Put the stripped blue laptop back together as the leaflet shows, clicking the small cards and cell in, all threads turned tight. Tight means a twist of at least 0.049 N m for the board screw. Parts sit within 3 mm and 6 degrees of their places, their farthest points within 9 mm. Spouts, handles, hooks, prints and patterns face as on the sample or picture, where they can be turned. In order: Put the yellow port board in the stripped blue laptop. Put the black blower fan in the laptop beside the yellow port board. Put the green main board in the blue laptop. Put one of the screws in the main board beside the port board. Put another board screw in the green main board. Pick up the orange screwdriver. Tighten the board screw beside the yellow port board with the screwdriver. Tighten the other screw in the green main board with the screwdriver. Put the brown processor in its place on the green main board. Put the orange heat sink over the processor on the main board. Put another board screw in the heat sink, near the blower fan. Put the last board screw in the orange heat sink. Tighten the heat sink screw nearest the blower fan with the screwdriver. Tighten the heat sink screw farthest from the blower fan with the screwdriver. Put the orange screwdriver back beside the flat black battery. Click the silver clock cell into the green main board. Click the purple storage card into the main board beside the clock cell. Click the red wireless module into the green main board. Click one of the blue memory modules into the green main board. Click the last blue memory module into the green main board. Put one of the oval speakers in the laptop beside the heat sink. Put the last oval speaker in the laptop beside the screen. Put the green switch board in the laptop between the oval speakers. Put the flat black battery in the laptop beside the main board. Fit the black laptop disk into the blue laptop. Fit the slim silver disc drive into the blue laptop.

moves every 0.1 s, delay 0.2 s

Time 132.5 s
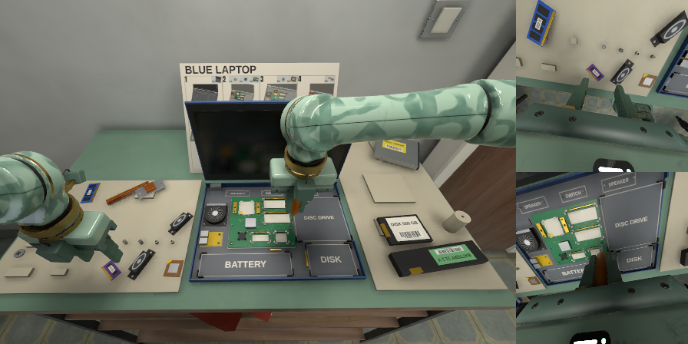C547 R522606315501600500599499515016e592539299 L428611290501600501600499497047e370540250 E499547

R500500499500443500500
R501500500500443500500e501518498
R500499500500443500500
R500500499500442500500
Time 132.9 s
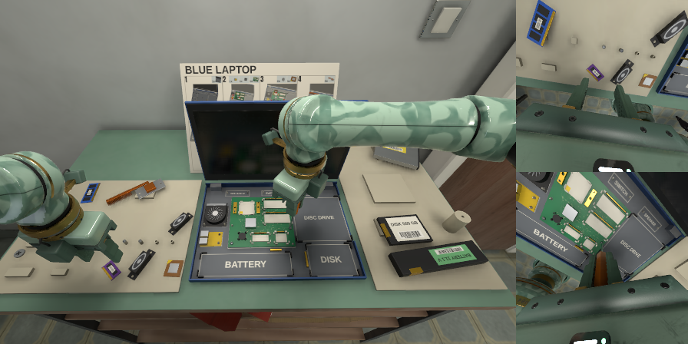C547 R522606315503600500552499585016e592546299 L428611290501600501600499497047e369540250 E499547

R500500499501442500500
R500500500501442500500e500519497
R500499500500442500500
R500500499500442499500
